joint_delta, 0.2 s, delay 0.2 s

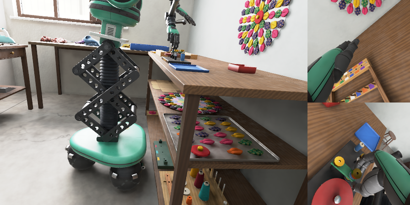R joints 113 -16 -112 82 105 -103 172, 370 89 892, -1 0 -100, 16 -99 0, 30, tips 14 24 124, 24 71 125, 6 69 125, -10 40 65, -22 39 58. L joints 18 126 -13 116 110 -40 21, 471 392 1053, 0 0 -100, -100 0 0, 29, tips 56 -104 74, 27 -143 97, 5 -153 102, -18 -145 97, -39 -121 88. Torso joints 231. Base. Camera 144 -1160 916, 10 94 -31, 99 -7 9

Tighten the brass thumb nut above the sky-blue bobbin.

R587460424479630572501499t500500500i500498500m500500500r500501501l500500500 L502500499500501500499501t500500500i500499500m500500500r500500500l500498497 B500500500
